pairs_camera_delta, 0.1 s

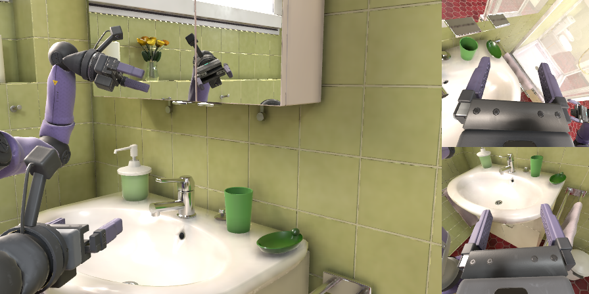R -170 101 526, 18 -9 98, 98 -3 -19, 68. L -173 -144 906, 95 30 -5, 3 -24 -97, 68. Camera 380, 0 -99 -17

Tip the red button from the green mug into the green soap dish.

R: position x=+0 y=+19 z=+3 rotation rx=+0.1 ry=+0.0 rz=+0.0 | L: position x=-1 y=+20 z=+4
